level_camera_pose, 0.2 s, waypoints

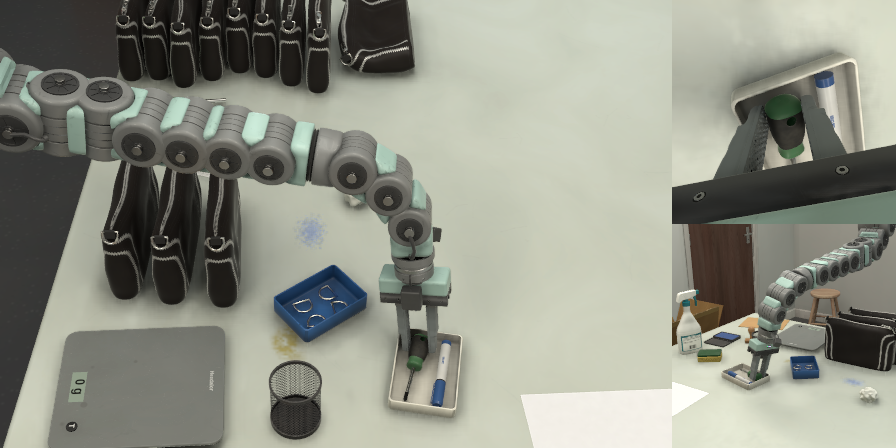R 169 1244 1041, 12 97 -20, 96 -17 -22, 33. Base. Camera 1270, 1 68 73, 100 -2 0
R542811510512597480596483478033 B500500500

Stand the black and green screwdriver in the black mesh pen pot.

R542806510514597480596482478027
